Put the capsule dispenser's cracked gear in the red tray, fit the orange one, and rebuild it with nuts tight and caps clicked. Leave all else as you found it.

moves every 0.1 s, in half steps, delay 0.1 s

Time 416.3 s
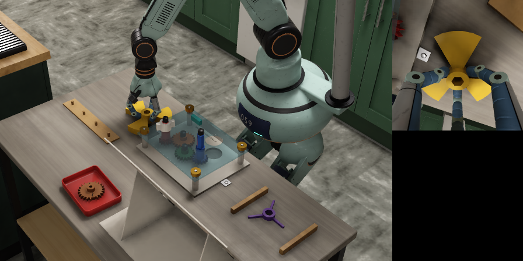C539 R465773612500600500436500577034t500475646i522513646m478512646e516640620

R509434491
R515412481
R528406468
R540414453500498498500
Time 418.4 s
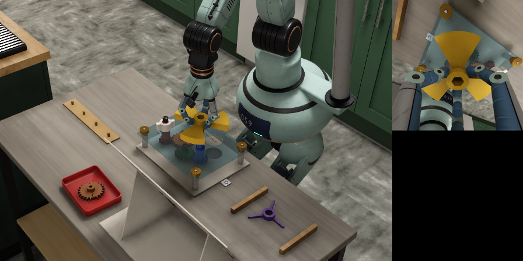C539 R506740563500600500434500575034t500475646i522513646m478512646e545628622

R502506498
R502510498
R500514498
R500516500
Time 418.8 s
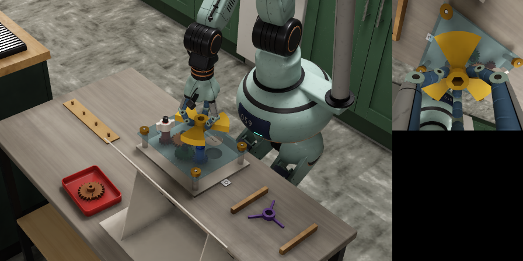C539 R507742563500600500434500575034t500475646i522513646m478512646e545628621

R500520500
R500522500
R500520500
R500516500
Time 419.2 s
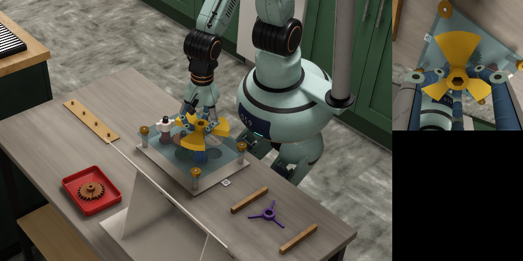C539 R507746562500600500434500575034t500475646i522513646m478512646e543629619

R500510500
hold
hold
hold
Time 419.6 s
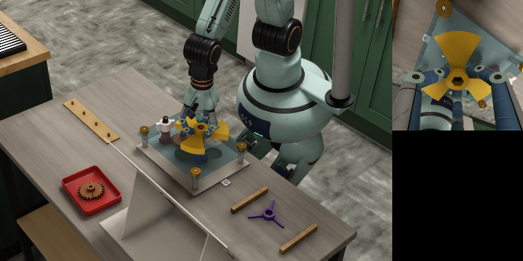C539 R507748562500600500434500575034t500475646i522513646m478512646e542629618

R500512500
R500524500
R500532500
R500532500i488491495m511494496
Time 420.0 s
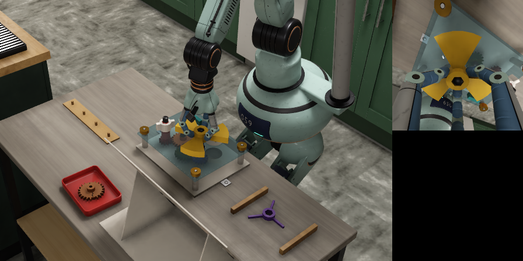C539 R507752562500600500434500575034t500475646i522513646m478512646e541630616

R500530500
R500526500
R500516500
hold
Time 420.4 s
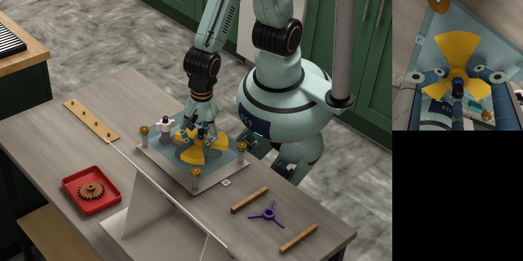C539 R507758562500600500434500575034t500475646i522512646m478513646e539632612

hold
R500502500t500508497i491493496m509495497
Rt500503499i497498499m503498499
Rt500499500i501501500m499500500
Rt500497500i503502500m497502500
Rt500495500i504502500m496503500
Rt500492500i507504500m493504500
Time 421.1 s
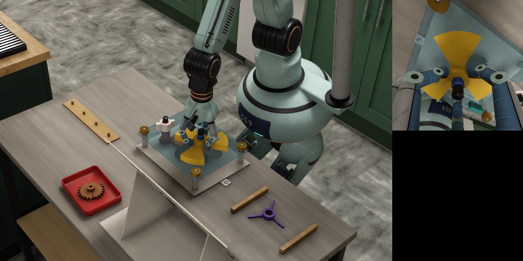C539 R507759562500600500434500575041t500472646i525514646m476514646e538632612

Ri505503500
hold
Rt500499500m499501500
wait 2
R500482500
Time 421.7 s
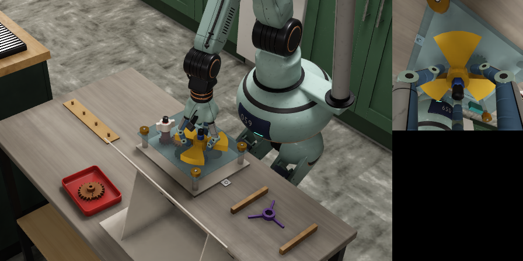C539 R507759562500600500434500575053t500465646i530517646m470517646e538632612

R500462500
R502450500
R502444500
R502444496500492500500t500505499i494497499m506496499
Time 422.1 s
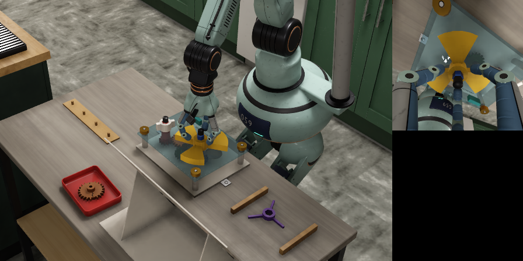C539 R507750562500600500434500575053t500465646i530517646m470518646e543629618

R507450490500484500500t500502500i498499500m502499500
R522476476500476500500t500506499i492496498m508495498
R537506455500472500500t500499500i500500501m500500501
R551526438502466500500t500499501i501501501m498501501
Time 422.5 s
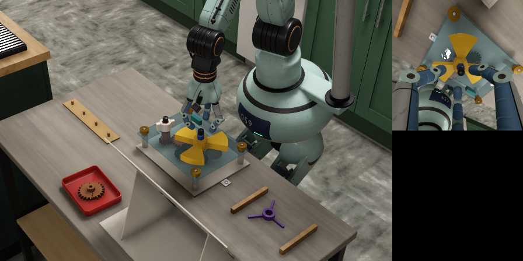C539 R509742560500600499426500567045t500469646i526515646m474515646e545628620

R561534426500460500500t500498501
R566538423500458498500i502501500
R568540421500458498500
R568540419498458498500
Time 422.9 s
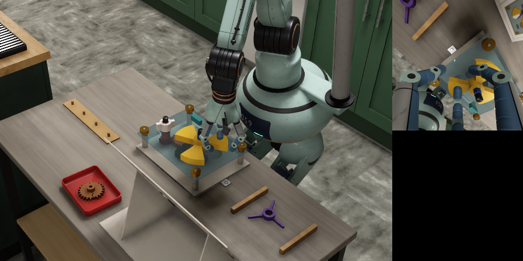C539 R522749544500600501410499543047t500468647i527516647m473516647e543632609

R568540421498458500500
R566538423498458500500
R566538423498458498500
R564538422498460498500
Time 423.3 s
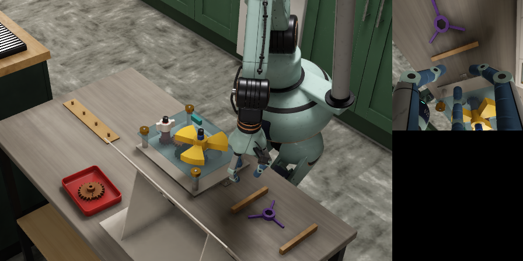C539 R537757527499600501401499512048t500468647i528516646m472516647e545640593

R559538428498462498500
R544534447498472498500
R526528470498484500500
R511516489
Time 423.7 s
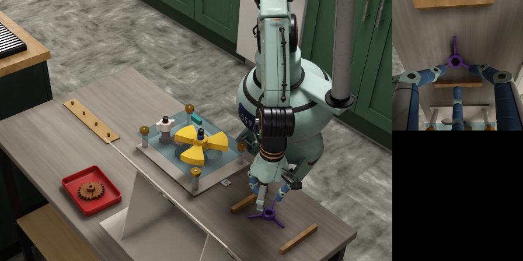C539 R549766512500600501401500485048t500468647i528516646m472516647e549649579

R502504496498498500500
hold
hold
R502512504500502500500
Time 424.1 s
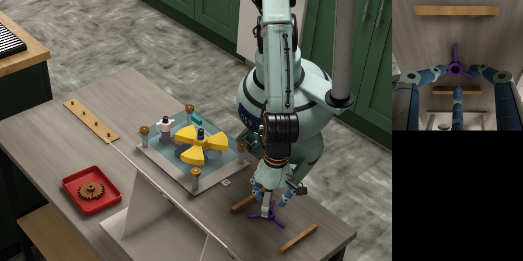C539 R551767510500600500402500482048t500468647i528516646m472516647e550650577

R502524506
R502530506500502500500
R502530504
R502528504500502500500
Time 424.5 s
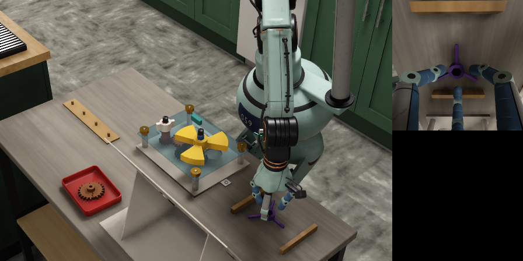C539 R551772511500600500401500483048t500468647i528516646m472516647e549652576

R500524502
R500512500
hold
Rt500512500i490494500m511494500
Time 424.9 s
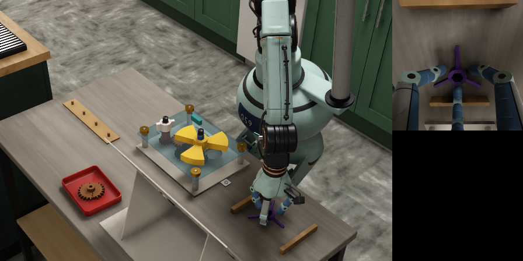C539 R551776511500600500401500484048t500468647i528516646m472516647e549654574

hold
Rt500512500i490494500m511494500
Rt500503499i496498499m504497498
R500504500t500505497i493496496m508495496
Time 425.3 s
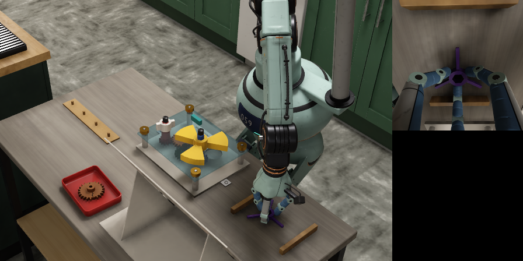C539 R551776511500600500401500484031t500478647i521512647m479512647e549654574

Rt500509495i489494494m512493494
Rt500509496m511494495
hold
Rt500508497i490494496
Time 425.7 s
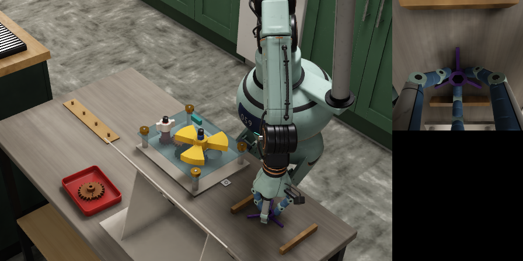C539 R551776511500600500401500484029t500478646i520511646m480511646e549654574

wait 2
R500484502
R496466506
R478456524
R461454545
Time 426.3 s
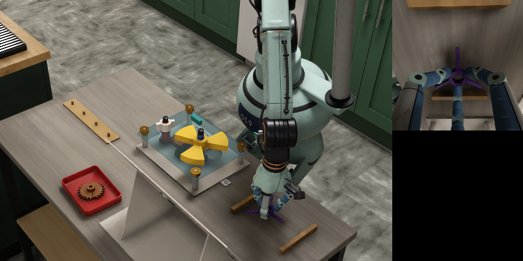C539 R550772513500600500401500484029t500478646i520511646m480511646e549652576

R448454558500498498500
R441454566
R437454572
R437456572
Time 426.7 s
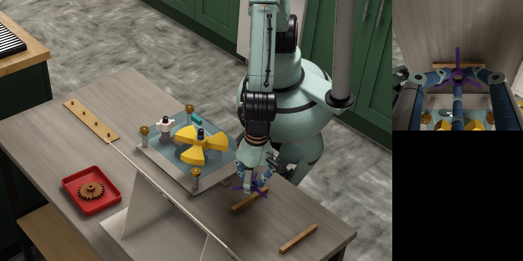C539 R538762526501600499401500483029t500478646i520511646m480511646e545642589

R439456572502498500500
R439454572
R437454572
R437456572
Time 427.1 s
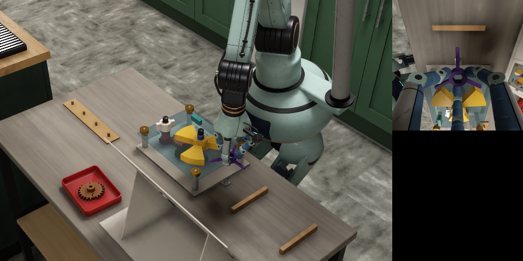C539 R523750544501600499402501482029t500478646i520511646m480511646e543632608

R439456570502498502500
R441458566
R448466558
R458480547502500500500
